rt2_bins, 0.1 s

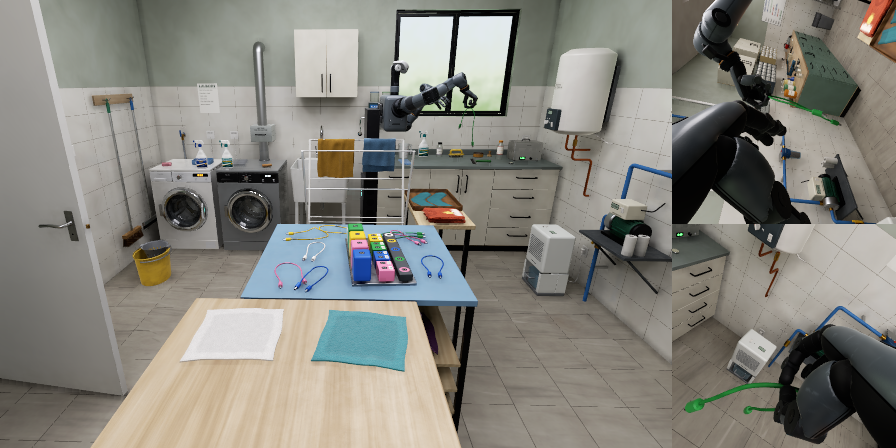R 533 -203 564, -4 14 -99, 100 2 -4, 0, tips 18 46 107, 25 60 107, 6 45 63, -14 43 56. L 451 123 562, 62 -20 -75, 0 97 -26, 96, tips 17 13 122, 29 -106 123, 6 -107 125, -18 -107 121. Base. Camera -497 -2961 736, 4 94 -34, 100 -4 0

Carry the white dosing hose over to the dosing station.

0 128 128 128 128 128 128 254 128 128 128 128 128 128 128 128 128 128 128 128 128 128 128 128 128 128 0 128 128 128 128 128 128 128 128 128 128 128 128 141 128 128
